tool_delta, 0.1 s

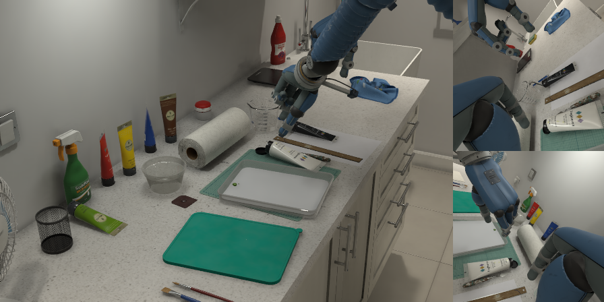R 325 685 1896, -3 100 -4, -97 -3 -24, 40, tips 26 29 198, 27 121 200, 11 70 119, -18 64 107. L 156 758 1674, -42 90 12, -9 9 -99, 43, tips 27 -27 198, 27 -123 200, 11 -70 119, -18 -65 107. Camera 938, -1 45 89, 100 2 0

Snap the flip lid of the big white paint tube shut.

R492523515497501485501t500499500i500500500m500500500r500500500 L507454524510492524501t500500500i500500500m500500500r500500500
